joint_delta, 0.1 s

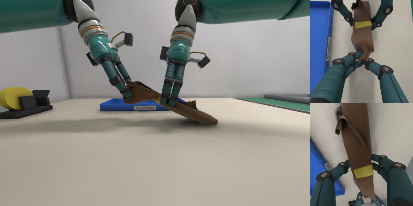R joints 118 58 -73 106 106 -80 -101, 470 -42 72, -8 23 -97, -99 7 9, 42, tips 0 -30 146, 12 29 147, -12 28 147. L joints 95 64 -46 115 -80 80 -109, 470 68 89, 0 -46 -89, -100 1 -1, 0, tips 0 6 146, 12 -4 148, -12 -3 146. Torso joints 344. Base. Head -1 12. Camera 183 -2 119, 98 -2 -20, -2 -100 0

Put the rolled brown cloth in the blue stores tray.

R510503510496513487500485t500526491i500480494m500481494 L497502500502500500499500t500475485i500522488m500517491 B500500500
